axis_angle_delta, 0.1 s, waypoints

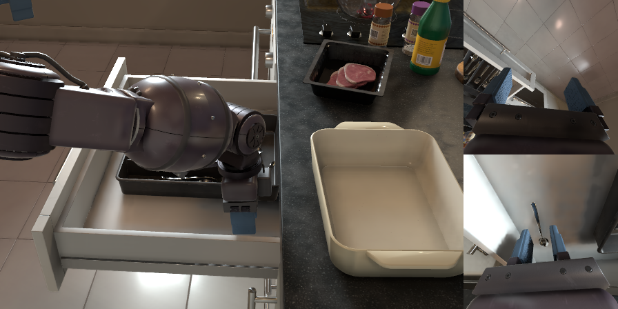R 701 -567 50, 3 -12 -99, 62 78 -8, 32. L 530 -3 276, 0 0 -100, 0 100 0, 94. Camera 304 -1110 678, 45 67 -59, 83 -56 1

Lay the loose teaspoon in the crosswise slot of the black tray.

right position: 0.0 -0.4 -1.0; rotation: 0.85 0.33 0.40 0.6
left position: 0.0 0.0 0.0
